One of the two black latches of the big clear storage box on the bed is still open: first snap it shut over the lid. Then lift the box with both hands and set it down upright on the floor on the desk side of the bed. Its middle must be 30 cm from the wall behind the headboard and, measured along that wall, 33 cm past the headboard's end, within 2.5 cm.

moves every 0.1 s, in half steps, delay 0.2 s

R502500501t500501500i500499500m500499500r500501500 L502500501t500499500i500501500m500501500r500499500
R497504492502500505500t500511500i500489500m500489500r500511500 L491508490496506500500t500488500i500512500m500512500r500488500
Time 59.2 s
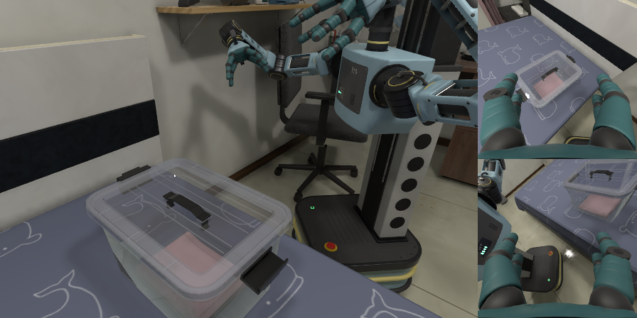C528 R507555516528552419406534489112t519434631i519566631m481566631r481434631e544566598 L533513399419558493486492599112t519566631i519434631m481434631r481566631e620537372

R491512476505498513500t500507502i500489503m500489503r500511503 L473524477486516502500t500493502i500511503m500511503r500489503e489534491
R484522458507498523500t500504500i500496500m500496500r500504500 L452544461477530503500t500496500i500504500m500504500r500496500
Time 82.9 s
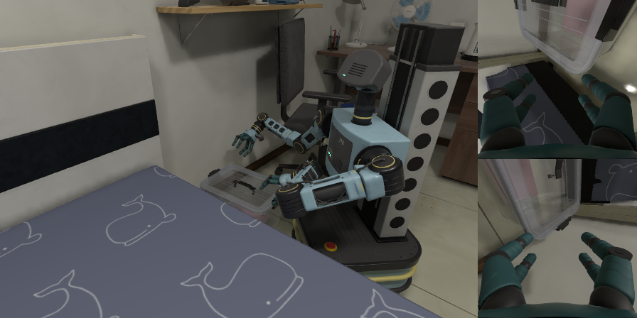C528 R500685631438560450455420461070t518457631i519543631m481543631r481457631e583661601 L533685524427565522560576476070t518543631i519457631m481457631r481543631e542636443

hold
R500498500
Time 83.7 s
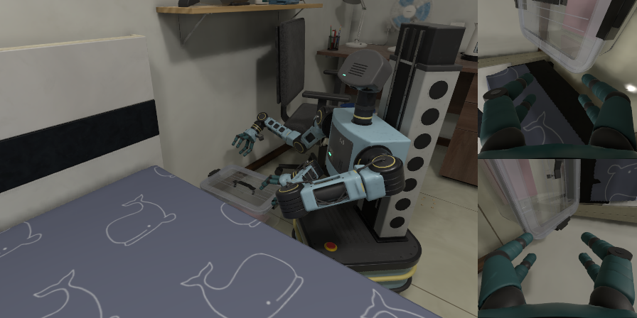C528 R500685632438560450455420461070t518457631i519543631m481543631r481457631e583661601 L532685523427565522560576476070t518543631i519457631m481457631r481543631e542636442

hold
hold
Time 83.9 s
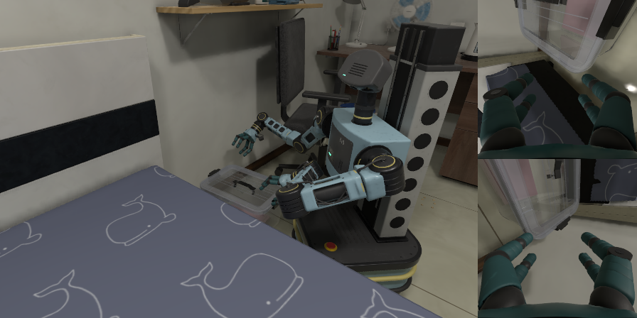C528 R500685632438560450455420461070t518457631i519543631m481543631r481457631e583661601 L532685523427565522560576476070t518543631i519457631m481457631r481543631e542636442

hold
hold
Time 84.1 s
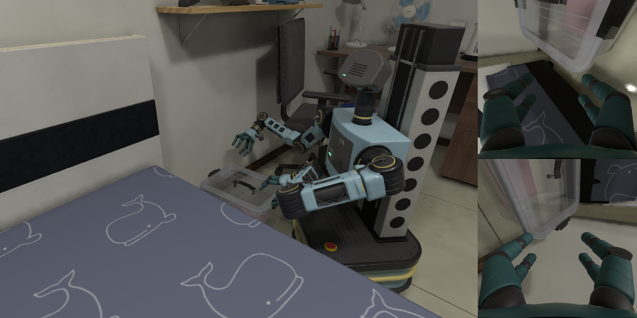C528 R499685631438560450455420461070t518457631i519543631m481543631r481457631e583661601 L532685523427565522560576476070t518543631i519457631m481457631r481543631e542636442

hold
hold
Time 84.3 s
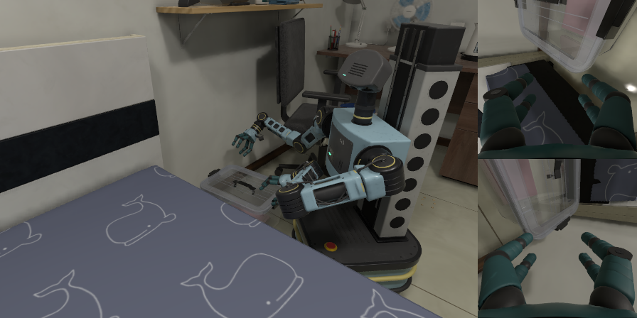C528 R499685631438560450455420461070t518457631i519543631m481543631r481457631e583661601 L532685523427565522560576476070t518543631i519457631m481457631r481543631e542636442

hold
hold
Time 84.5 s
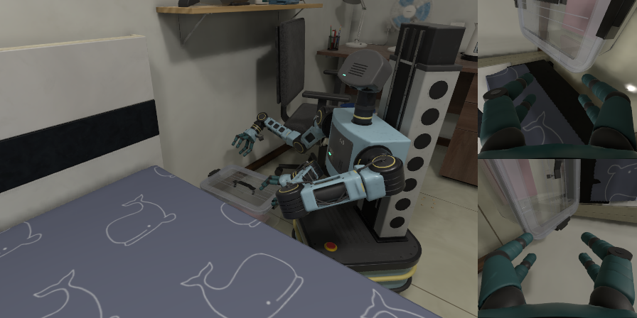C528 R499685631438560450455420461070t518457631i519543631m481543631r481457631e582661601 L532685523427565522560576476070t518543631i519457631m481457631r481543631e542636442

L501498498
hold
hold
R501498498
done
